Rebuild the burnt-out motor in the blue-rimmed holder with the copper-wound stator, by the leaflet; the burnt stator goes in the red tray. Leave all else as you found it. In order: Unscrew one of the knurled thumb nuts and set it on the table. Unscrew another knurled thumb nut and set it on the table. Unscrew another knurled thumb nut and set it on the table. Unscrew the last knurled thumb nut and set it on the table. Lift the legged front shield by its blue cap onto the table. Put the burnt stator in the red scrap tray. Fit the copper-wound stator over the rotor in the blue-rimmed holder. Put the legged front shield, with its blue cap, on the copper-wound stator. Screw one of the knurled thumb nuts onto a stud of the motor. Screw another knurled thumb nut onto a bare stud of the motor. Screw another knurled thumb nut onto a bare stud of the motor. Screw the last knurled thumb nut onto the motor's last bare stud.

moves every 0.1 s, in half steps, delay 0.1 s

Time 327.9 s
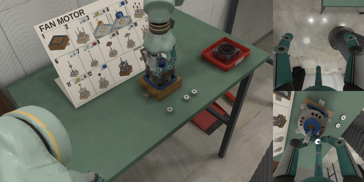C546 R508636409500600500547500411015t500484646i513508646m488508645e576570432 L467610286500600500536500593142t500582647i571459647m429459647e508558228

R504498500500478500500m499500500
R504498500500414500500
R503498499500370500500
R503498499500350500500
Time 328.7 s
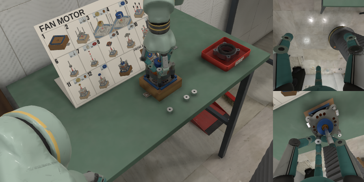C546 R509636409500600500600500492019t500481646i514509647m485509646e575567431 L467610286500600500536500593142t500582647i571459647m429459647e508558228

R501498498500522500500t500508497i491495495m509495496
R503498499500588500500t500508497i490494495m510494495
R503498499500632500500t500506498i493495496m505496497
R503496499500650500500i492495496
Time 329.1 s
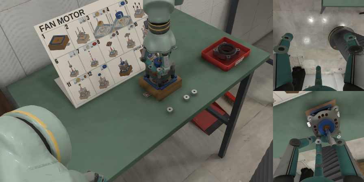C546 R508636409500600500597500474015t500484646i513508646m488508645e575568431 L467610286500600500536500593142t500582647i571459647m429459647e508558228

R503498499500650500500t500506497i491495495m506495497
R503498499500638500500t500507496i489495494m507494496
R503498499500598500500t500508496i488494494m508494495
R503496499500556500500
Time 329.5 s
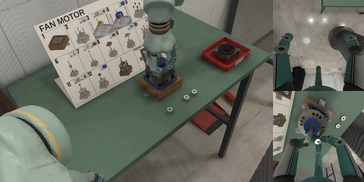C546 R508637409500600500544500410015t500484646i513508646m488508645e576571432 L467610286500600500536500593142t500582647i571459647m429459647e508558228

Ri489494494
hold
hold
hold
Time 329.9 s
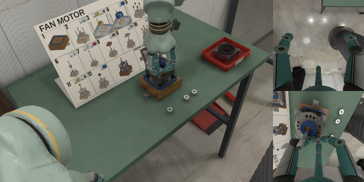C546 R508637409500600500535500406014t500484646i513507646m488508645e576571432 L467610286500600500536500593142t500582647i571459647m429459647e508558228

Rt500506498i492496496m506495497
R503496499500494500500t500502499i497499499m502498499
R503496499500462500500t500499500i501500500m499500500
R503498499500428500500
R503500499500398500500
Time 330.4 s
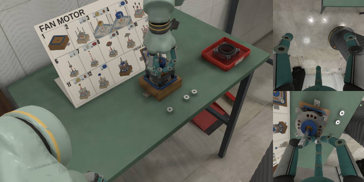C546 R508636409500600500549500413018t500482646i514508646m486508646e576570432 L467610286500600500536500593142t500582647i571459647m429459647e508558228

R503500499500384500500
R503500499500380500500i499500500m502500500
R503498499501384503500t500499500i500501500m499501500
R503498499499416502500t500505498i494496497m505497498
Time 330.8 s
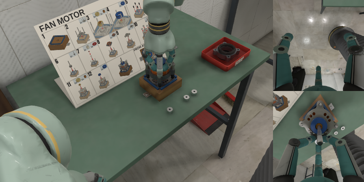C546 R508637409500600500588500452018t500482646i514509646m486508646e575569431 L467610285500600500536500593142t500582647i571459647m429459647e508558228

R503498499500458500500t500510496i488491493m512493494
R503498499500526500500t500511495i486490492m513493493
R503496499500584500500t500508496i490493494m510495495
R503496499500624500500e497506498
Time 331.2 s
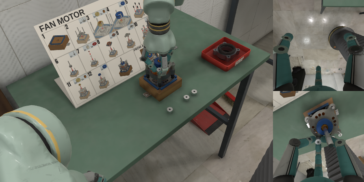C546 R509637409500600500595500468014t500483646i513508646m488507645e575568431 L467610286500600500536500593142t500582647i571459647m429459647e508558228

R503496499500634500500t500506498i492495496m506496497
R503496499500602500500t500502499i497499499m502498499
R503496499500552500500t500499500i500501500m500499500
R502498501500480500500m500499500
